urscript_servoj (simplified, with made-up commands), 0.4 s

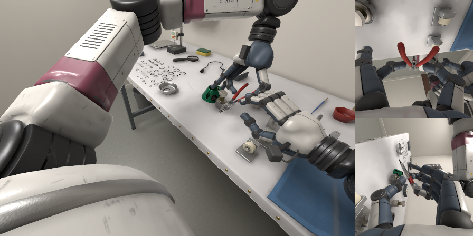R joints 109 24 85 110 -30 4 -64, 547 192 157, 12 99 -6, 0 6 100, 34, tips 0 -27 145, 23 25 147, 0 25 147, -23 25 147. L joints 139 41 71 80 126 103 -59, 601 256 141, -30 -12 -95, -10 -98 15, 32, tips 0 27 129, 23 -89 139, 0 -22 131, -23 -93 137. Torso joints 96. Camera 228 67 385, 45 60 -66, 80 -60 0
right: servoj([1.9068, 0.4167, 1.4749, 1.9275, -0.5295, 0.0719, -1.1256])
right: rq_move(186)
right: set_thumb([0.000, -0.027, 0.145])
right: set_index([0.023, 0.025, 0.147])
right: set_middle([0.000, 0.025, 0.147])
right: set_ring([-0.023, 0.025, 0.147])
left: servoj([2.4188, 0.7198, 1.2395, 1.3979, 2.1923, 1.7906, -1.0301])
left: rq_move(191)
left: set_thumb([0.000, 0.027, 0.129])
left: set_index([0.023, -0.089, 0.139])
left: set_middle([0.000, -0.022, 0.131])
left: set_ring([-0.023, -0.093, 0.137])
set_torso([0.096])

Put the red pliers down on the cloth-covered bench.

right: servoj([2.0529, 0.5950, 1.3931, 2.1221, -0.4693, 0.1825, -1.0876])
right: rq_move(177)
right: set_thumb([0.000, -0.030, 0.145])
right: set_index([0.023, 0.029, 0.147])
right: set_middle([0.000, 0.029, 0.147])
right: set_ring([-0.023, 0.029, 0.147])
left: servoj([2.4545, 0.7687, 1.2067, 1.4448, 2.1804, 1.7511, -0.8498])
left: rq_move(224)
left: set_thumb([0.000, 0.023, 0.128])
left: set_index([0.023, -0.087, 0.140])
left: set_middle([0.000, -0.017, 0.129])
left: set_ring([-0.023, -0.094, 0.136])
